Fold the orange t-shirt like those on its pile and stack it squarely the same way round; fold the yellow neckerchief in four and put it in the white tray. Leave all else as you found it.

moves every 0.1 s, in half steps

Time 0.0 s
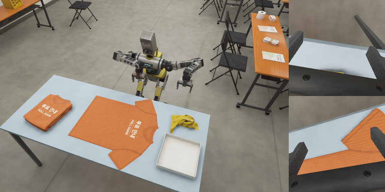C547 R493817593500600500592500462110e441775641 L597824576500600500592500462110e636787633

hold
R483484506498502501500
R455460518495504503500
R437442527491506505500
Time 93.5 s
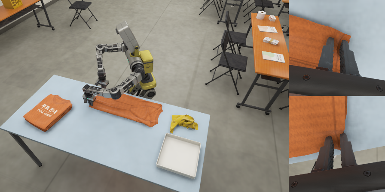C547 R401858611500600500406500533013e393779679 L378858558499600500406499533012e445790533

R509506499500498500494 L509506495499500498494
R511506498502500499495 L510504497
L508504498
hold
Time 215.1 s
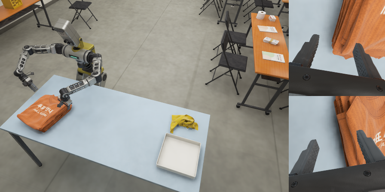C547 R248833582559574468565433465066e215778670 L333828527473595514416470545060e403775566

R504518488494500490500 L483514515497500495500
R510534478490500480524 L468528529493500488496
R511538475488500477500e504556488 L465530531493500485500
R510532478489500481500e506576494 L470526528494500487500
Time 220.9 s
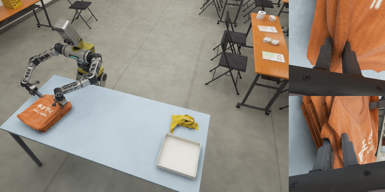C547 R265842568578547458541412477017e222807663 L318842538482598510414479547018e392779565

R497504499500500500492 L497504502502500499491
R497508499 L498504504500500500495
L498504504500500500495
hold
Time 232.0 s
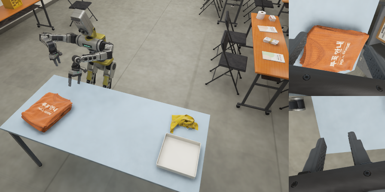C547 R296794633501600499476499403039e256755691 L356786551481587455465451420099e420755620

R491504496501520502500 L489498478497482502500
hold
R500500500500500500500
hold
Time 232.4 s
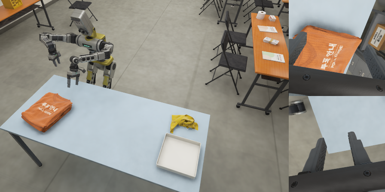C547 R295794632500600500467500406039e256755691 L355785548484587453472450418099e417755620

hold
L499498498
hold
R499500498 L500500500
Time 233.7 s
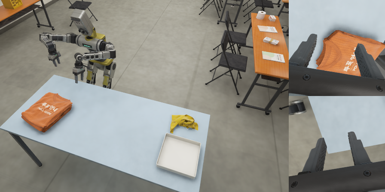C547 R295794632500600500467500405039e256755691 L364791570489594469467467412067e431755622

L540522593524502490500e542504512
L540522593524502490489e542506512
L539520591523504491500e540506511
L539520591523504491489e538508512
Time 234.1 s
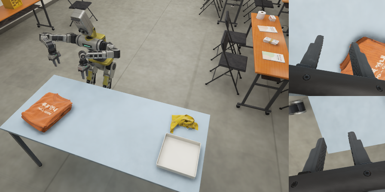C547 R295794632500600500467500405039e256755691 L372795589495599485463484409046e440756625

L539520591525502492500e536510513
L537518585523502491500e533510513
L523512554515502493500
L508504521
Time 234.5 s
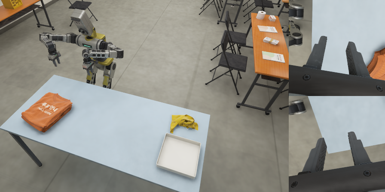C547 R295794632500600500467500405039e256755691 L379799606500600499461499408035e446758627

hold
hold
hold
hold
L499500498
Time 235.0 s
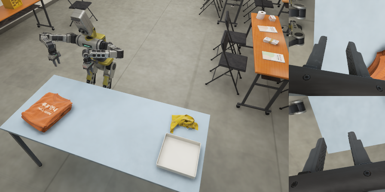C547 R295794632500600500467500405039e256755691 L379799606500600500461500408035e446758627

hold
L499502498
hold
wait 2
B501500501
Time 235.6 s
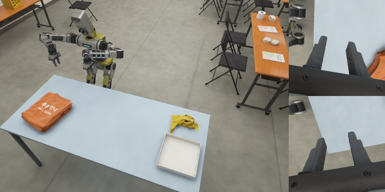C547 R295794632500600500467500405039e256755691 L379799606500600500461500408035e446758627

B501500506
B500500512
B500500519
B500500526
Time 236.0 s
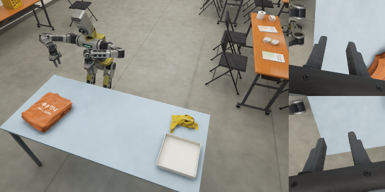C547 R298794630500600500470500404039e257755687 L382799606500600500464500407035e449758630

R502500499 L502500499 B500500533
B500500538
B500500544
B500500550
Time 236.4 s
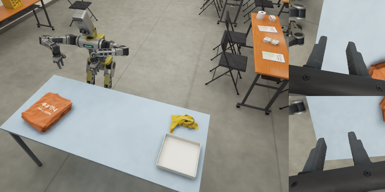C547 R309794622500600500481500402039e262755675 L395799608500600500474500403035e459758640

R502500499 B500500555
R502500499 L503500501 B500500560
B500500564
B500500569
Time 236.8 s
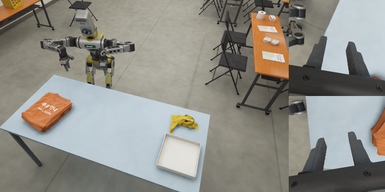C547 R328794614500600500499500400039e272755657 L415799615500600500492500400035e472758657

B500500573
B500500576
B500500579
B500500581
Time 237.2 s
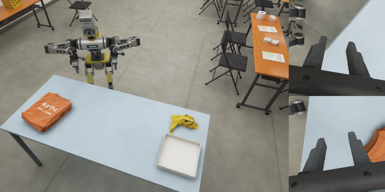C547 R353794608500600500521500402039e289755638 L438799629500600500514500401035e484758683

B500500583
B500500585
B500500586
B500500586
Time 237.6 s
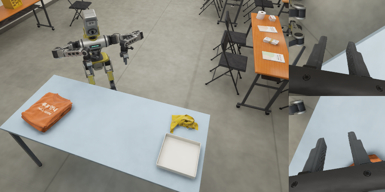C547 R383794608500600500545500411039e313755621 L460799650500600500539500408035e491758714

B500500586
B500500585
B500500584
B500500583
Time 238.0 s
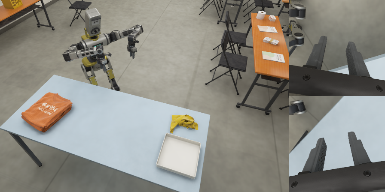C547 R411794616500600500566500425039e341755611 L475799676500600500561500421035e489758745

B500500581
B500500578
B500500574
R500500500 B500500571
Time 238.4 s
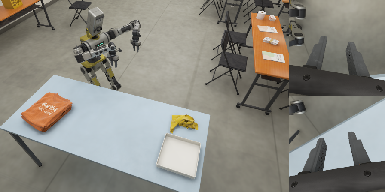C547 R435794629500600500582500443039e368755608 L483799703500600500578500437035e480758773

B500500567
B500500563
B500500557
B500500552
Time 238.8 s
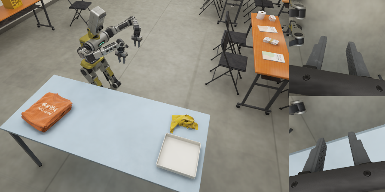C547 R451794644500600500591500459039e389755610 L485799725500600500588500453035e469758794

B500500547
B500500542
R499500498 B500500536
L499500498 B500500529
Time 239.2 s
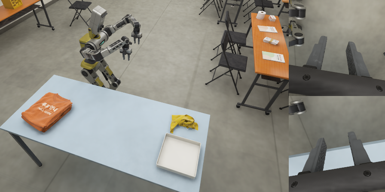C547 R461794656500600500596500471039e403755614 L483799740500600500593500464035e459758807

B500500522
L501500497 B500500516
R499500498 B500500510
hold
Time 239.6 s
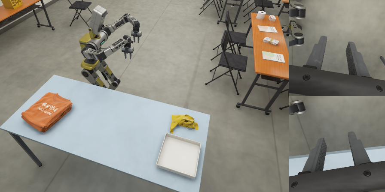C547 R464794660500600500597500476039e409755616 L482799746500600500595500469035e455758811

B503500500
B508500499
L502500499 B513500500
B518500501
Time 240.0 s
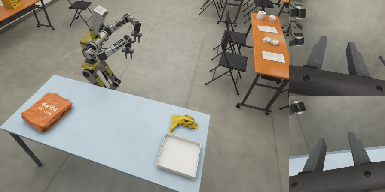C547 R467794659500600500597500476039e412755615 L485799745500600500595500469035e457758810

B523500501
B528500500
B532500500
B537500500
